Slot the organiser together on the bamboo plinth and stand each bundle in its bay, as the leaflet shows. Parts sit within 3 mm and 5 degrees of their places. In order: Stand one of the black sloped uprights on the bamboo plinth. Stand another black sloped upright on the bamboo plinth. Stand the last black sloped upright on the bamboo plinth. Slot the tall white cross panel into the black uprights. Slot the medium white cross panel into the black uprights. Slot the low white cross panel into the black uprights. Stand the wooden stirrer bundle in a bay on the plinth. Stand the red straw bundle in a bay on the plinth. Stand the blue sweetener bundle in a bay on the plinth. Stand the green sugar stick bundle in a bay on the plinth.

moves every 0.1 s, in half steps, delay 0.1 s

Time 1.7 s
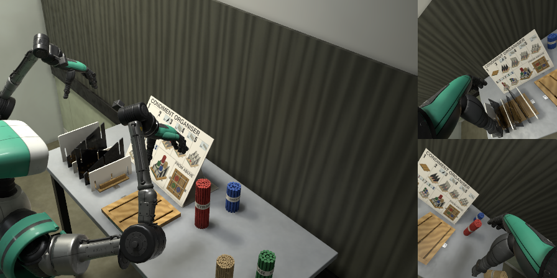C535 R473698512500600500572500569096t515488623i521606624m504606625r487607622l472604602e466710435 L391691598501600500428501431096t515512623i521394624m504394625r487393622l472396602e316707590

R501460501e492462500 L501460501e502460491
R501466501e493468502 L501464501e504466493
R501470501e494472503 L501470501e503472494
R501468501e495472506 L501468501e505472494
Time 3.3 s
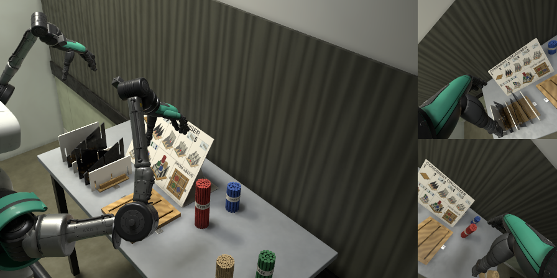C535 R473682513500600499572501569096t515488623i521606624m504606625r487607622l472604602e463695439 L392675599501600500428500430096t515512623i521394624m504394625r487393622l472396602e320691587

B516507497
B523510495
B528513494
B532515493
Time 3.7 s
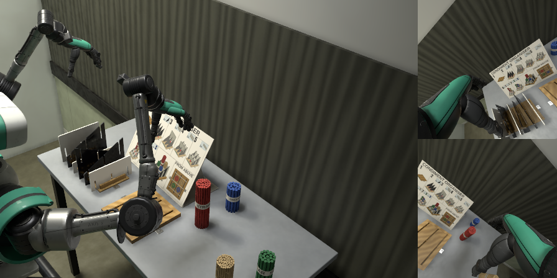C535 R478682521500600500573501568096t515488623i521606624m504606625r487607622l472604602e466695447 L398675607501600500427500431096t515512623i521394624m504394625r487393622l472396602e326691597

L499498501 B535515492
B536515492
B534515492
B531514493
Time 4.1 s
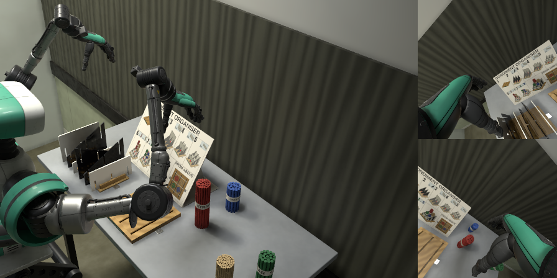C535 R486682533500600499575501566096t515488623i521606624m504606625r487607622l472604602e472695459 L408675622501600500426500433096t515512623i521394624m504394625r487393622l472396602e335691613

B527512494
B522510495
B515507497
hold
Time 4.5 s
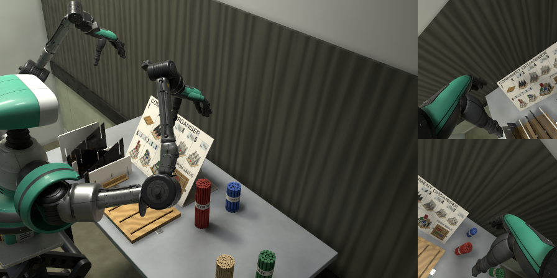C535 R490683541499600499576501565096t515488623i521606624m504606625r487607622l472604602e476695467 L414676631500600499425500434096t515512623i521394624m504394625r487393622l472396602e341691623

hold
hold
hold
hold
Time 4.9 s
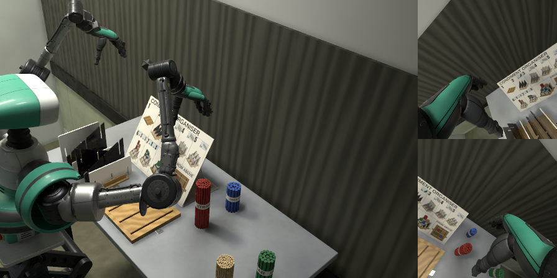C535 R490682540500600500576500565096t515488623i521606624m504606625r487607622l472604602e476695467 L414675630501600500425500434096t515512623i521394624m504394625r487393622l472396602e341691623

hold
hold
hold
hold
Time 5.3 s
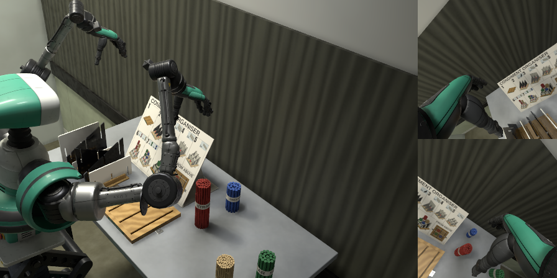C535 R490682541500600499576501565096t515488623i521606624m504606625r487607622l472604602e476695467 L414675631501600500425500434096t515512623i521394624m504394625r487393622l472396602e341691623

hold
hold
E497513
E492540
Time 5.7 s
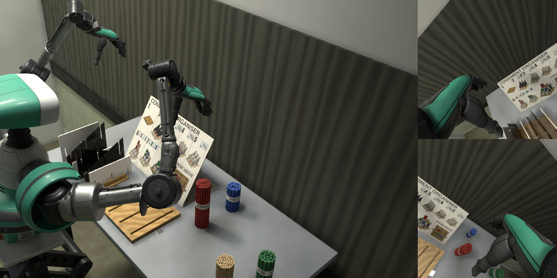C535 R490682541500600499576501565096t515488623i521606624m504606625r487607622l472604602e476695467 L414675631501600500425500434096t515512623i521394624m504394625r487393622l472396602e341691623

E486575
E480605
E476623
E475626
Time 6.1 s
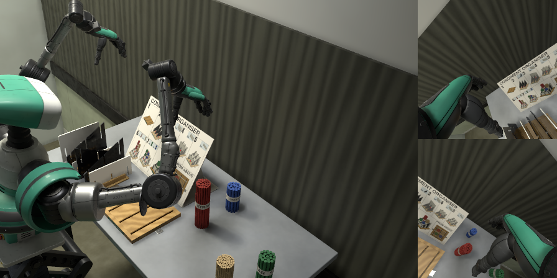C535 R490682541500600499576501565096t515488623i521606624m504606625r487607622l472604602e476695467 L414675630501600500425500434096t515512623i521394624m504394625r487393622l472396602e341691623

E478612
E484583
hold
hold
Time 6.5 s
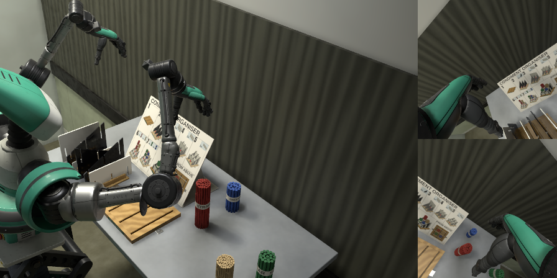C535 R490682541500600499576501565096t515488623i521606624m504606625r487607622l472604602e476695467 L414675630501600500425500434096t515512623i521394624m504394625r487393622l472396602e341691623

hold
hold
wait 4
Li501500500r500505501
Lm501500500r500528499l501515506
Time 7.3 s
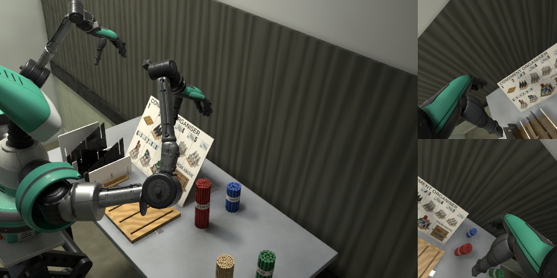C535 R490682541500600499576501565096t515488623i521606624m504606625r487607622l472604602e476695467 L414675630501600500425500434096t515512623i521394624m504394625r487393622l472396602e341691623

Li502500500m502500500r501560478l505546502
Lr502560452l507564478
Lr503536447l506549454
Lr502509465l503521458
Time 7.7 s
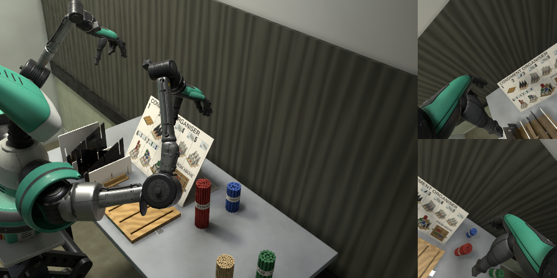C535 R490682541500600499576501565096t515488623i521606624m504606625r487607622l472604602e476695467 L414675630501600500425500434096t515512623i523394624m506394625r490458589l477453595e341691623

Li501500500l500501477
Ll500498494
R499504497500498500500 L499504497500502500500t500496501i500507501m500504500r500500499l501499497
R498516487500494500500e500504472 L499518495502510501500t500490501i500513501m500510500e479508504
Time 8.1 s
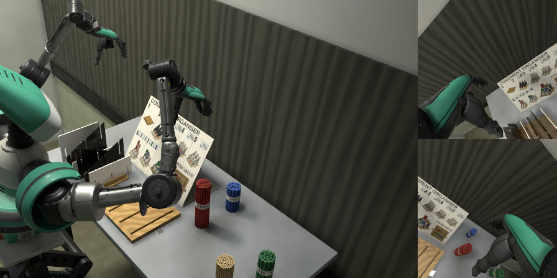C535 R490682541500600499576501565096t515488623i521606624m504606625r487607622l472604602e476695467 L414675630501600500425500434096t515512623i524395624m506394625r490460567l478461562e341691623

R496536475500488500500e497510438 L497538489502520504500t500489501i500514501m500512500e460510505
R495560458500480500500e491522407 L495564481502534504500t500488500i500512500m500512500l500500499e438522511
R493578445500472500500e483540393 L492588474505546503500t500488500i500511500m500512500
R491588439502468501500e471546386 L492602470507554504500t500487500i500511500m500512500
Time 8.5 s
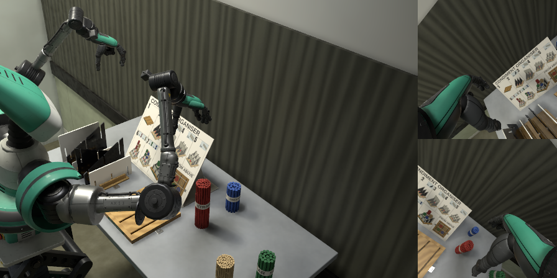C535 R489692534500600499568501574096t515488623i521606624m504606625r487607622l472604602e474700449 L413686628499600503413500450074t515499624i524411626m506408625r490460566l479461560e330697625

R489590438502468501500e458542385 L491606467507558504500t500486500i500511500m500512500
R490590437500468500500e444530389 L491606467505558503500t500488500i500512500m500512500
R490592437500468500500 L490608469506558501500t500490500i500512500m500512500e442554492
R490592437500468500500 L489608468507558500500t500491500i500506500m500512500
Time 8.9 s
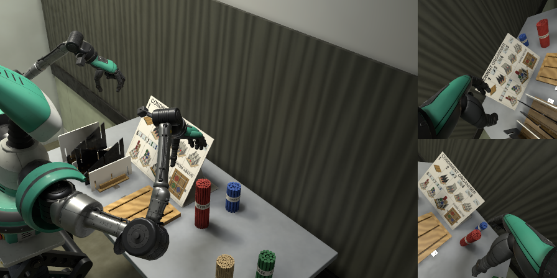C535 R488710522500600500551500586096t515488623i521606624m504606625r487607622l472604602e466706431 L412706622499600509401500484048t515485624i524424626m506421625r490460566l478461560e320706625

R492592438500468500500 L488608470507558500500t500492500i500505500m500505500
R492592438500468500500 L489606471507556500500t500497500m500504500
R494590439502468501500 L490606469506556497500t500497500
R493588440501470503500e438486459 L490606469506558497500t500495499i500504499m500504499r500500499
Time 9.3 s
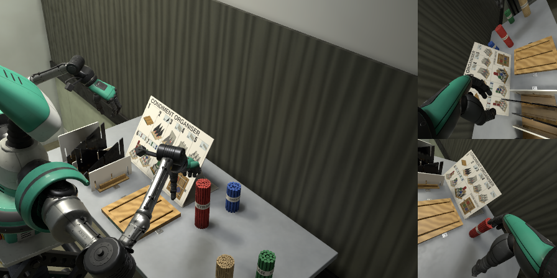C535 R485732507501600500525500597096t515488623i521606624m504606625r487607622l472604602e444701408 L409732615505599516405500532029t515476624i524432626m506431625r490460566l478461560e306715621

R493576448500474500500 L489604471506556497500t500499500i500500499m500501500r500499500
R496552463500482500500 L490598473506552494500t500499500i500499500r500499500
R498530480500488500500 L491584479505546496500r500500501
R499514490 L495556485502532497500
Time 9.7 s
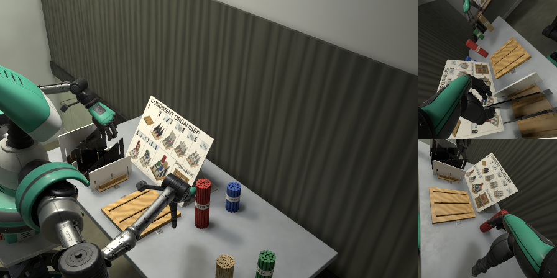C535 R484746498500600501509499600096t515488623i521606624m504606625r487607622l472604602e437700404 L408754609515597517425500566026t515473624i524433625m506433625r490459566l478461560e301719619

R500506496 L498530492501518498500
R501502498497500501500 L498514496i500501500
R500500500 L498506499500502500500
R500500500500500500500
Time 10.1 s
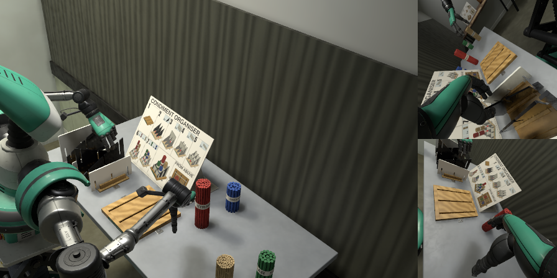C535 R484748497500600500507500600096t515488623i521606624m504606625r487607622l472604602e437700404 L407760607518597516434500575026t515474624i524432625m506433625r490460567l478461560e301720619

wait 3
R500498500
hold
hold
L498510499t500499500i500502500m500502500
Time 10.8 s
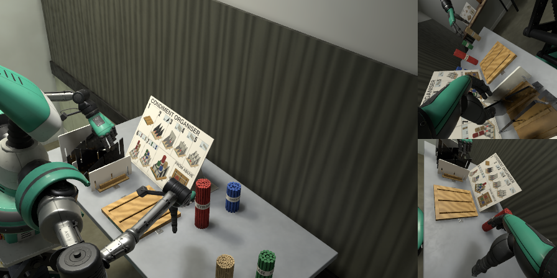C535 R484748497500600500507500600096t515488623i521606624m504606625r487607622l472604602e437700404 L407760607518597516434500575026t515473624i524433625m506433625r490460567l478461560e301720619

L498522499t500495500i500505500m500505500
L497536501i500505500
L499544502t500496500i500505500m500505500
L499540502t500496500i500505500m500505500
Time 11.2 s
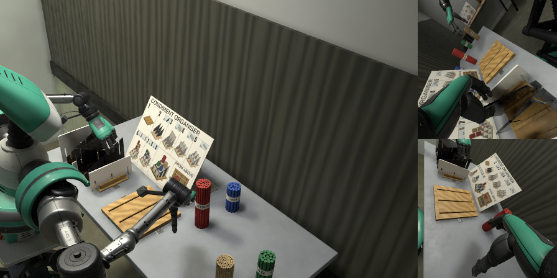C535 R484748497500600500507500600096t515488623i521606624m504606625r487607622l472604602e437700404 L407766607518597516434500575017t515469624i524438625m506437625r490460567l478461560e301721618

L500528500t500496500i500505500m500505500
Lt500496500i500506500m500505500
Lt500496500i500506500m500505500
L498500499t500496500i500506500m500505500
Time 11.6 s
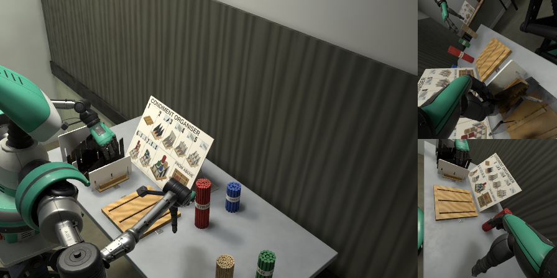C535 R484748497500600500507500600096t515488623i521606624m504606625r487607622l472604602e437700404 L407771607518597516434500575007t515465624i524444626m506443626r490460567l478461560e301722618

L498500499500502500500t500496500i500505500m500505500
L500500500t500496499i499503499m500502499r500500499
Lt501488496i498506497m500504497r500500497l500500498
Lt502479491i497510495m500508495l501500497
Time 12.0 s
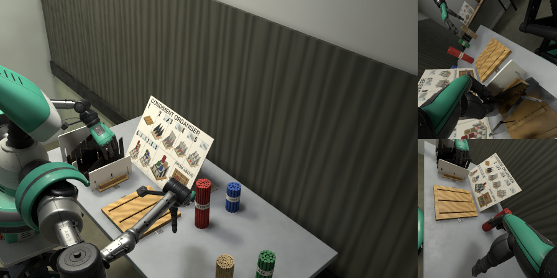C535 R484748497500600500507500600096t515488623i521606624m504606625r487607622l472604602e437700404 L407771607518597516434500576002t515464625i524447626m506447626r490460566l478461560e301722618

Lt503478491i497511495m499509495r500500497
Lt503478491i497513495m499510495r500500497l501499497
Lr500500497
Lr500500497l501500498
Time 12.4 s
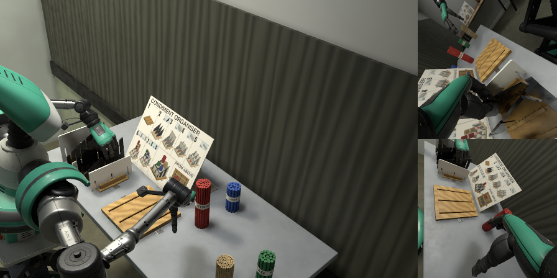C535 R484748497500600500507500600096t515488623i521606624m504606625r487607622l472604602e437700404 L407771607518597516434500576000t515462624i523447626m506447625r490460562l479460556e301722618

Lr500500497l500500498
Ll501502499
hold
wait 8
L500482500
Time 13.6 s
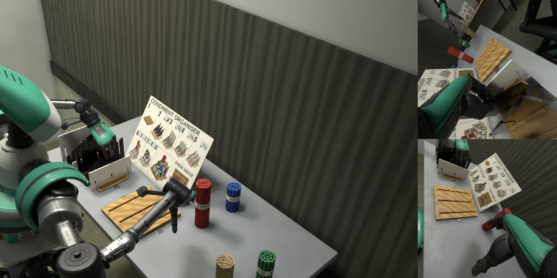C535 R484748497500600500507500600096t515488623i521606624m504606625r487607622l472604602e437700404 L407771607518597516434500575000t515462624i524447626m506447625r490460559l480462554e301722618

L500462500
L500434500
L498414499e501476505
L499402497
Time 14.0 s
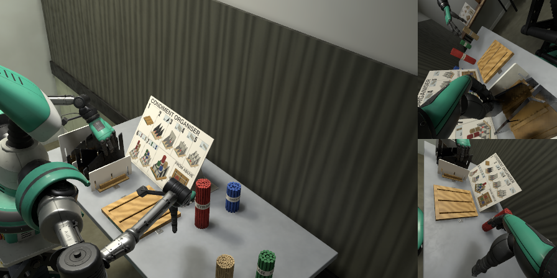C535 R484748497500600500507500600096t515488623i521606624m504606625r487607622l472604602e437700404 L407761607518597516434500576000t515462624i524447626m506447625r490460559l480462554e301719619

L506402494
L519412479500500500500
L535428460
L551462440
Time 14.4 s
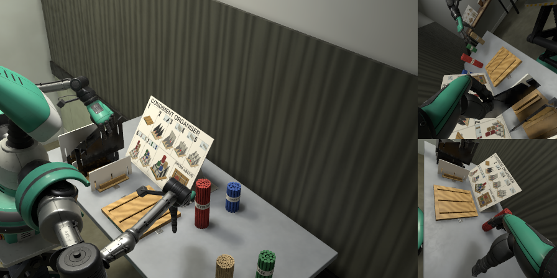C535 R484748497500600500507500600096t515488623i521606624m504606625r487607622l472604602e437700404 L409741604519597516434500576000t515462624i524447626m506447625r490460559l480462554e309718622

L562496425
L568518419e585520512
L568526419e584518507
L566532418499500497500e586520499
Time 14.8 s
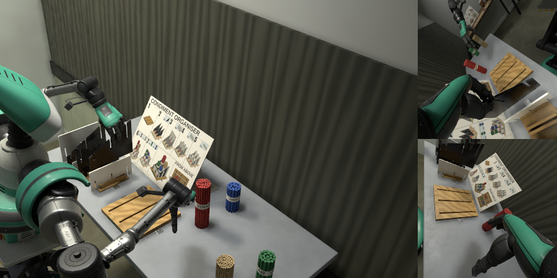C535 R484748497500600500507500600096t515488623i521606624m504606625r487607622l472604602e437700404 L423741588518597515434500575000t515462624i524447626m506447625r490460559l480462554e328722624

L566532418e587522493
L568530419e589520487
L568532419499500497500e587520481
L568532419e586518476
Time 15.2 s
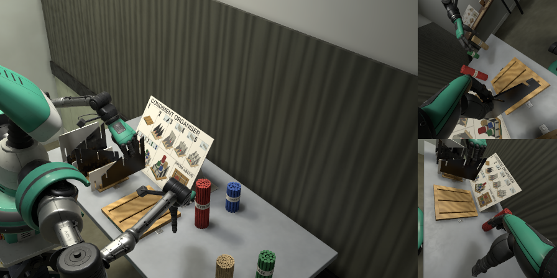C535 R484748497500600500507500600096t515488623i521606624m504606625r487607622l472604602e437700404 L436747572518597515434501575000t515462624i524447626m506447625r490460559l480462554e343725623

L568532419499500497500
L568532419
L567532421499500497500
L565534424
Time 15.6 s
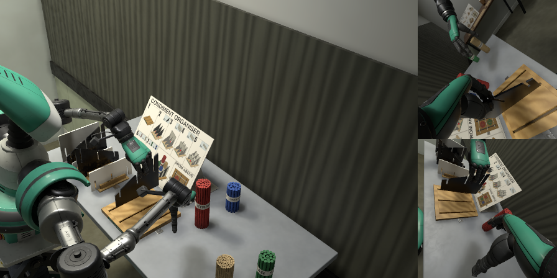C535 R484748497500600500507500600096t515488623i521606624m504606625r487607622l472604602e437700404 L452755552518597514434501575000t515462624i524447626m506447625r490460559l480462554e367730613

L559538430
L538538455499500497500
L516532481
L502522497
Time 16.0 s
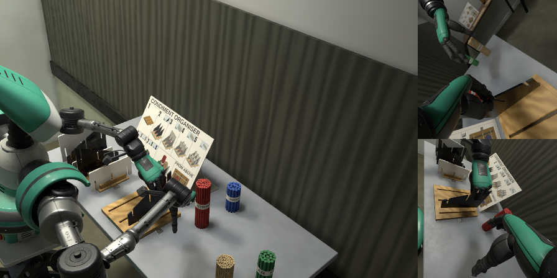C535 R484748497500600500507500600096t515488623i521606624m504606625r487607622l472604602e437700404 L462761540519597514434502575000t515462624i524447626m506447625r490460559l480462554e375732606

L499510502499500497500
hold
hold
hold
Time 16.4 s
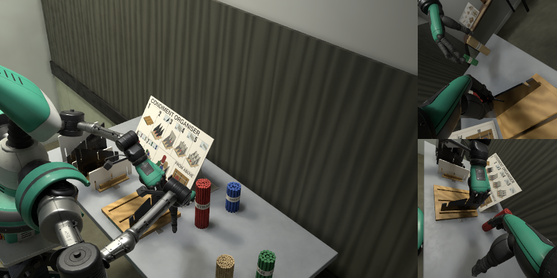C535 R484748497500600500507500600096t515488623i521606624m504606625r487607622l472604602e437700404 L462765540520597514434503575000t515462624i524447626m506447625r490460559l480462554e375734606

L500500500
hold
hold
hold
L504506498494500503500
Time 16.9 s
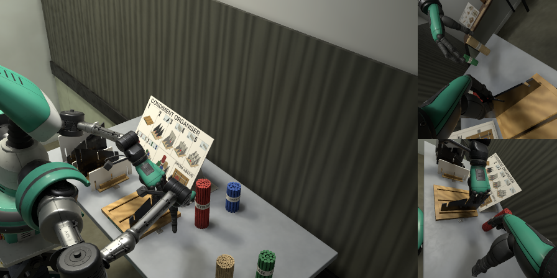C535 R484748497500600500507500600096t515488623i521606624m504606625r487607622l472604602e437700404 L463765540520597514434503575000t515462624i524447626m506447625r490460559l480462554e375734606

L506512497490500506500
L505516499491500504500
L503514499495500501500
L503510502
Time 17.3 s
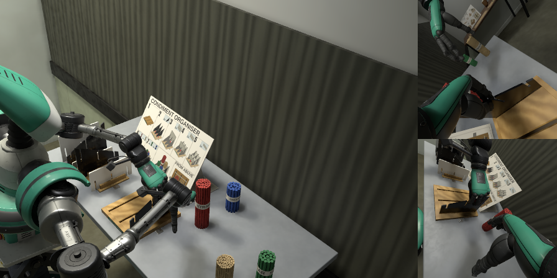C535 R484748497500600500507500600096t515488623i521606624m504606625r487607622l472604602e437700404 L464768539517598508434506575000t515462624i524447626m506447625r490460559l480462554e375736605

L503504502
L500504500501500498500
L497508498504500498500
L495510497505500496500
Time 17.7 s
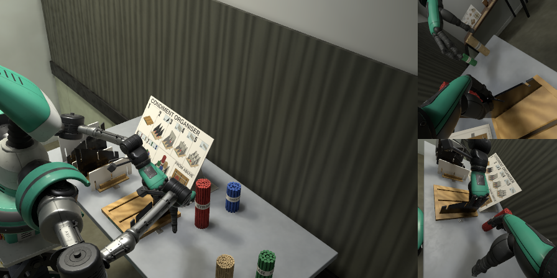C535 R484748497500600500507500600096t515488623i521606624m504606625r487607622l472604602e437700404 L464770539518598509434505575000t515462624i524447626m506447625r490460559l480462554e374737605

L493510496e495498504
L495506497501500498500
hold
hold
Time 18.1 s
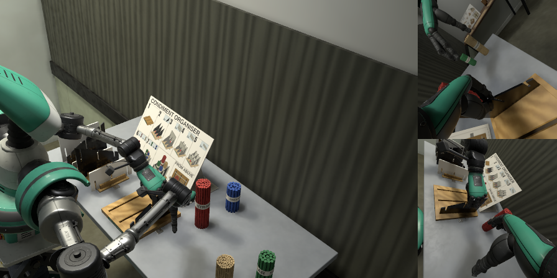C535 R484748497500600500507500600096t515488623i521606624m504606625r487607622l472604602e437700404 L463771539520598510434505575000t515462624i524447626m506447625r490460559l480462554e374737605

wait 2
Lt499508500i500496501m501495500
Lt499506499
Lt500505499i500496501
Lt500505499i500496500m500495500l500500501
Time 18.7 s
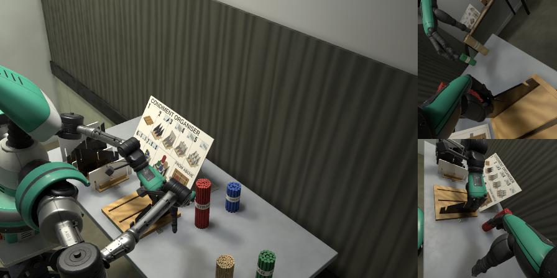C535 R484748497500600500507500600096t515488623i521606624m504606625r487607622l472604602e437700404 L463771538519598510434505575009t514467623i524444627m507443625r490460559l480462554e374737605

Lt499501500i499495500m499498500
L500500500t499500501m498499500
Li498498500
Li498500499
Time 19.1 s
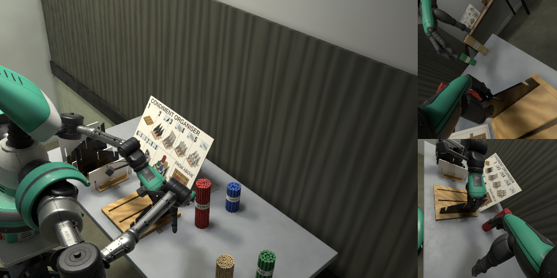C535 R484748497500600500507500600096t515488623i521606624m504606625r487607622l472604602e437700404 L463771539519598510434505575013t514468624i522439627m505441625r490460559l479462555e374737605

hold
Lt500499500i499501499
Lm499500501
hold
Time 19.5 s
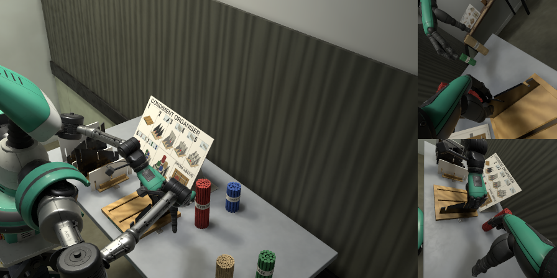C535 R484748497500600500507500600096t515488623i521606624m504606625r487607622l472604602e437700404 L463771539519598510434505575012t514467624i521441625m505441625r490460559l479462555e374737605

L500496500t501503500i503496500m502495500r500500506l500499504
L500484500t501507501i503492500m502492500
L499466502
L492442507500490500500t501504500l500500502
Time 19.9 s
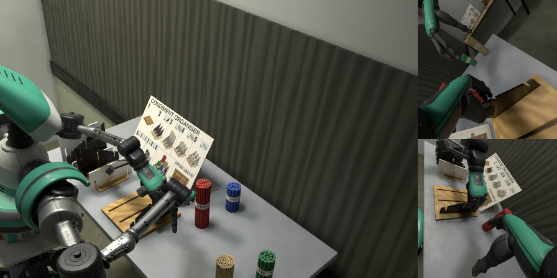C535 R484748497500600500507500600096t515488623i521606624m504606625r487607622l472604602e437700404 L463768539520598510434505575023t515472625i523434625m506434625r490460565l479461558e374735605

L482428515500478500500r500500501
L470444529502462501500l500500501
L461470540502450501500
L456488544503444499500
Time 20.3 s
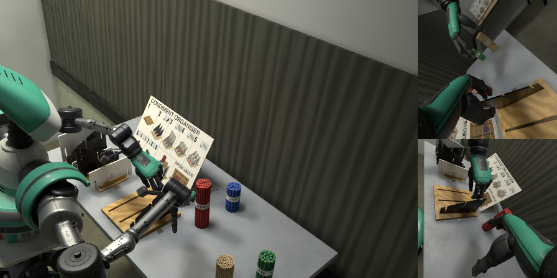C535 R484748497500600500507500600096t515488623i521606624m504606625r487607622l472604602e437700404 L457756545516598515417505556026t515473624i524433625m506433626r490460566l479461560e371731610

L456496544503442499500
L454500543502442501500
L456500544502442501500
L455500546502440501500
